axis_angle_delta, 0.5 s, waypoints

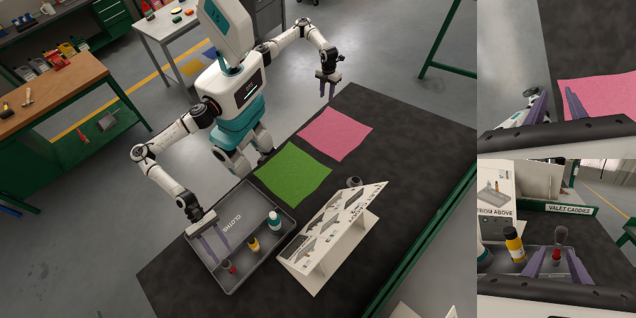R 438 -635 125, 80 -26 -53, -31 -95 0, 53. L 366 367 82, 2 0 -100, 98 -19 2, 44. Base. Camera 779 -655 1044, -49 35 -80, 77 60 -21

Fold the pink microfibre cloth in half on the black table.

right position: -0.4 18.5 3.9; rotation: 0.33 0.64 -0.69 25.1
left position: 0.1 0.0 0.0
